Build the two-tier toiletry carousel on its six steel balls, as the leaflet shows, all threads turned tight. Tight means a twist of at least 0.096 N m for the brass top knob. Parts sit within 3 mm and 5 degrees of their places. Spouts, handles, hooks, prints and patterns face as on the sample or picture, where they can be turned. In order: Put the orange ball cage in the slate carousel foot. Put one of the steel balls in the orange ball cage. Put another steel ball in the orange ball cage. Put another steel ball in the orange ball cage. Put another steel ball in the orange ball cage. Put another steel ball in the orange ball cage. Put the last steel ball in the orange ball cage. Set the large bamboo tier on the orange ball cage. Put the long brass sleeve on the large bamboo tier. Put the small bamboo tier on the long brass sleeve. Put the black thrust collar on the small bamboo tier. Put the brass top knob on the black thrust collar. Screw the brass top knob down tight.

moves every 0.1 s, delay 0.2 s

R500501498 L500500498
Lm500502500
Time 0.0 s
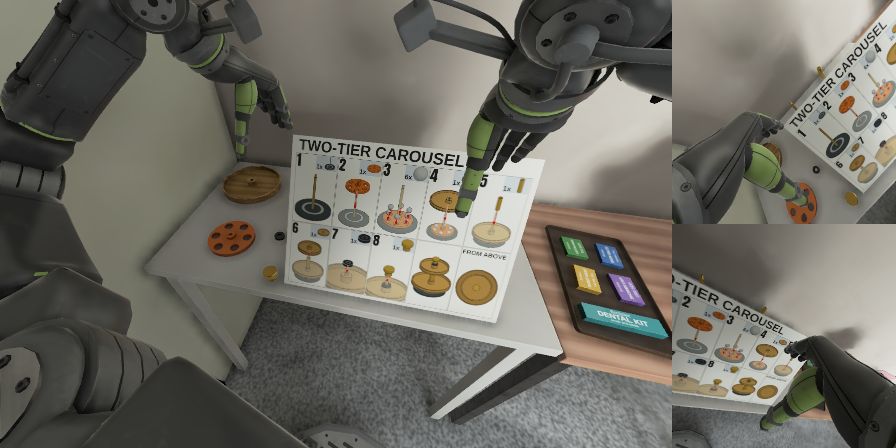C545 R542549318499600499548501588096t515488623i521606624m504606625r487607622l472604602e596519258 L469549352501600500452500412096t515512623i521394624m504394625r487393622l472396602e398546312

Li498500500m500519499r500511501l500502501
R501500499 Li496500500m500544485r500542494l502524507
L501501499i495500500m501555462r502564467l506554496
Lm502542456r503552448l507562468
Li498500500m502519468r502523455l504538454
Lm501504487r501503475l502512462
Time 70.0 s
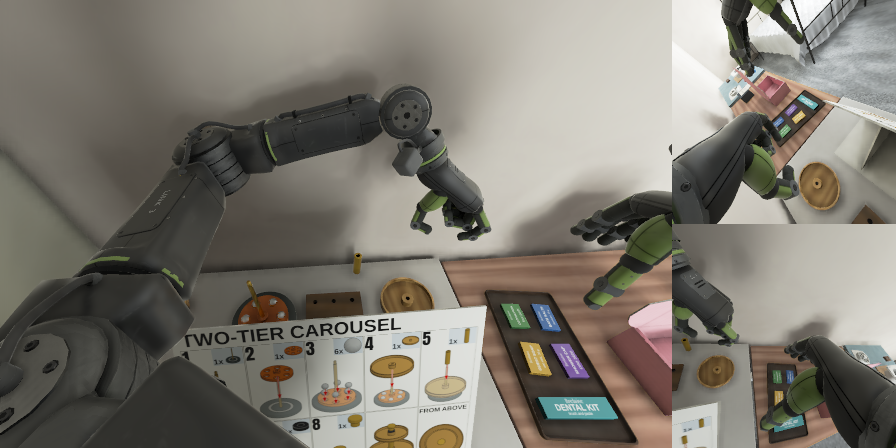C545 R577564297481598510548500588096t515488623i521606624m504606625r487607622l472604602e626539216 L545581324498600492404501529026t516481607i516425608m506456574r490460566l479461560e451554336

B496498541
B495497548
B495496556
B495496562
L499501499 B494496567
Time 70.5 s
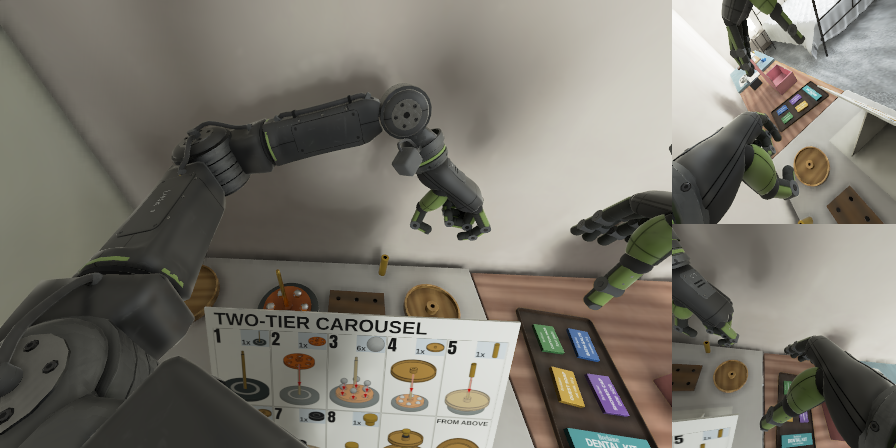C545 R577564297481598510548500588096t515488623i521606624m504606625r487607622l472604602e626539214 L545581324498600492404501529026t516481607i516425608m506456574r490460566l479461560e453554337

B493496571
B493496576
B493495579
B493495581
B493495582
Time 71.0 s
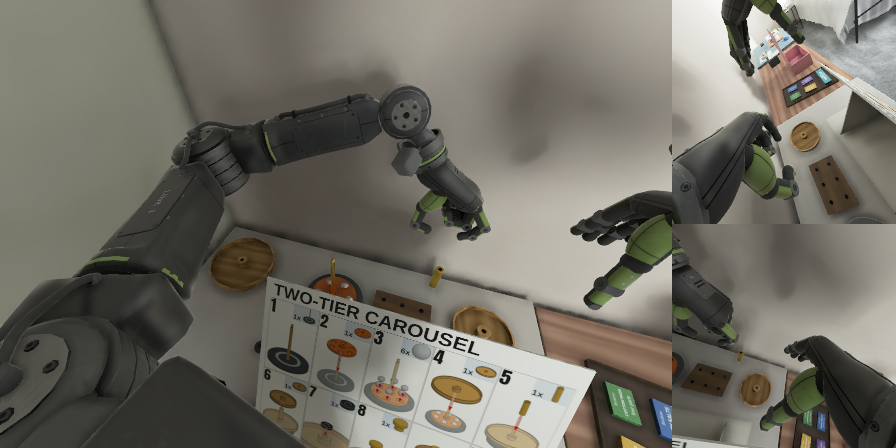C545 R577564297481598510548500588096t515488623i521606624m504606625r487607622l472604602e626539217 L545581324498600492404501529026t516481607i516425608m506456574r490460566l479461560e450554335

B493495582
B492495581
B492495581
B493495577
B494495574
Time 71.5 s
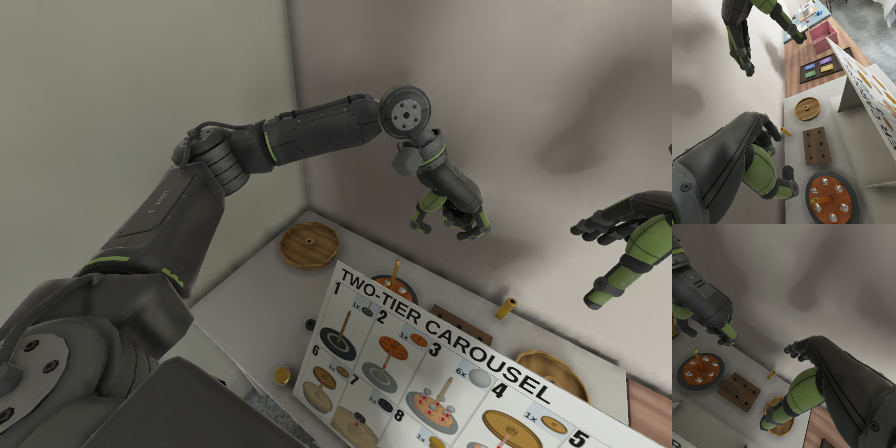C545 R577564297481598510548500588096t515488623i521606624m504606625r487607622l472604602e626539213 L545581324498600492404501529026t516481607i516425608m506456574r490460566l479461560e454554337

B494495571
B494496565
B494497559
B495497553
B496497547
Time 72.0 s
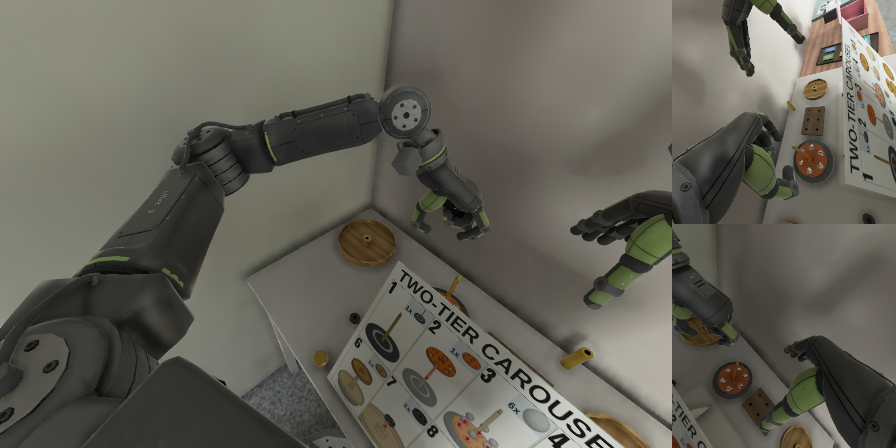C545 R577564297481598510548500588096t515488623i521606624m504606625r487607622l472604602e626539217 L545581324499600492404501529026t516481607i516425608m506456574r490460566l479461560e450554335

B497498538
B497498531
B498499522
B499499514
hold
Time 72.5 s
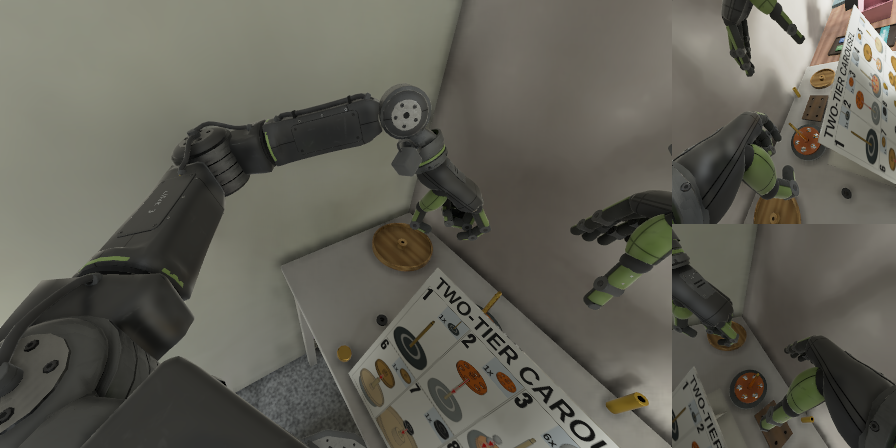C545 R577564297482598510548500588096t515488623i521606624m504606625r487607622l472604602e626539216 L545581324499600492404501529026t516481607i516425608m506456574r490460566l479461560e451554336

hold
hold
L500507505499496500500 B500500501
L501515512498492499500
L501524519497487498500
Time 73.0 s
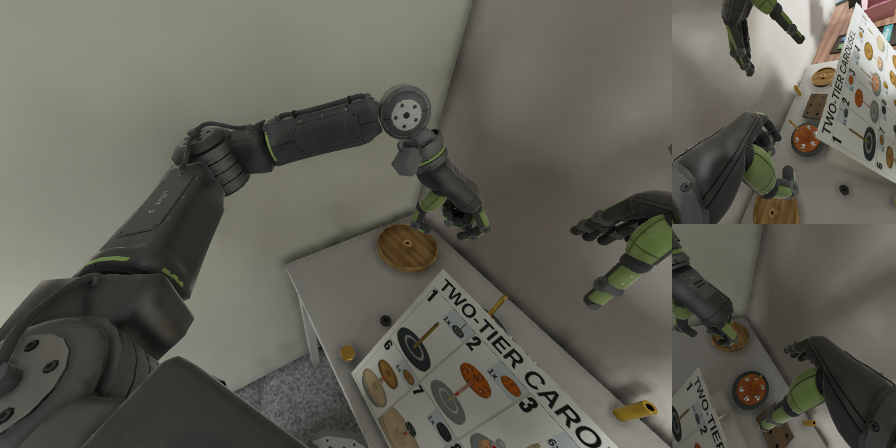C545 R577564297481598510548500588096t515488623i521606624m504606625r487607622l472604602e626539217 L545582324499600492404501528026t516481607i516425608m506456574r490460566l479461560e450554335

L502529524497484498500
L503531525496483498500
L503532526496482498500
L503532526496482499500
L503531526497482498500e500509499
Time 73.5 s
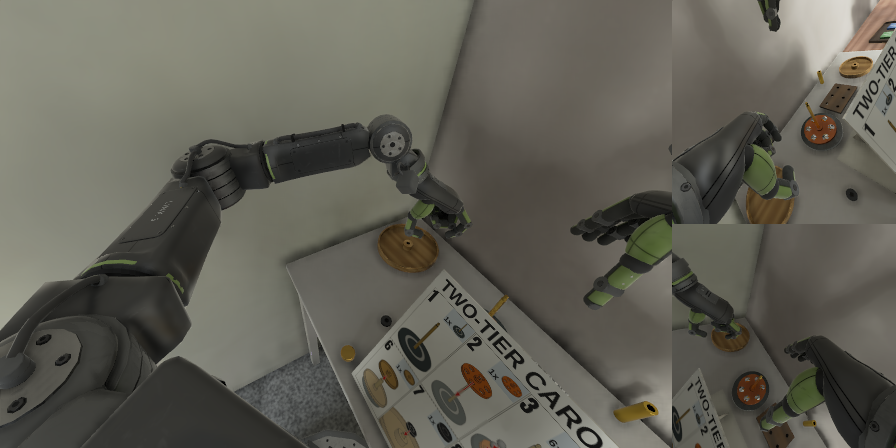C545 R577564297481598510548500588096t515488623i521606624m504606625r487607622l472604602e626539217 L547596336504599485400505501026t516481607i516425608m506456574r490460566l479461560e447561335

L503531525497482498500
L503531526497482498500
L503532525496482498500
L503532526496482498500
L503532526497482498500
